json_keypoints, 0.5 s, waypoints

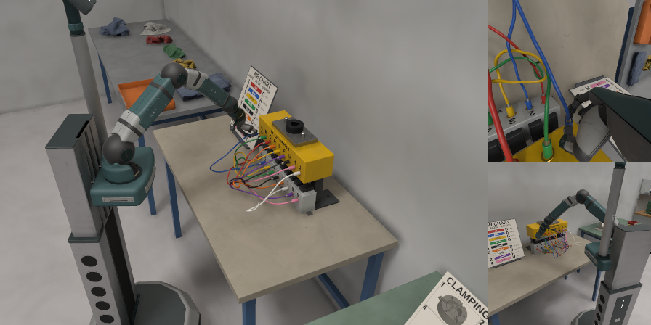R 569 461 1016, 81 -2 -58, -39 72 -57, 3, tips 16 34 106, 23 57 109, 6 46 62. Base. Camera 516 -1315 2060, 0 83 -56, 100 0 -1
{"arm": {"points": [471.7, 463.9, 1086.0, 573.5, 453.0, 1022.4, 564.7, 469.2, 1009.5], "thumb": [15.8, 34.0, 106.0], "index": [22.9, 57.4, 108.6], "middle": [6.0, 45.6, 62.2]}, "base": [0.0, 0.0, 0.000]}

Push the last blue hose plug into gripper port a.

{"arm": {"points": [472.5, 463.3, 1086.6, 574.5, 454.1, 1023.1, 566.7, 468.6, 1011.7], "thumb": [18.8, 42.1, 103.0], "index": [21.2, 47.1, 101.6], "middle": [6.0, 45.7, 62.4]}}
